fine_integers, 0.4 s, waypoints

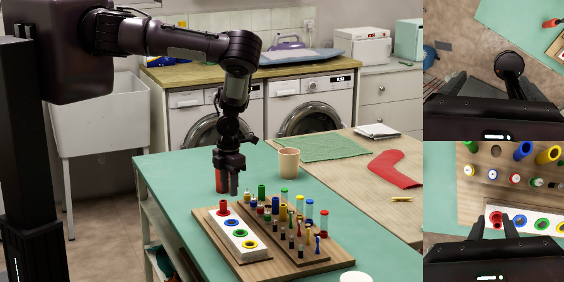R 397 -271 119, 0 0 -100, -19 -98 0, 36. L 367 299 535, 0 0 -100, 0 -100 0, 110. Base. Camera -718 -1385 809, 65 69 -32, 72 -69 -3
39657,-27076,11922,-31243,2999,-27,3585,36742,29883,53474,31412,-16,-15,11000,0,0,0

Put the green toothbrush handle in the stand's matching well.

54761,-26477,10911,-31263,2996,25,3585,36894,29985,53408,31410,-16,-12,11000,-5,-23,-3
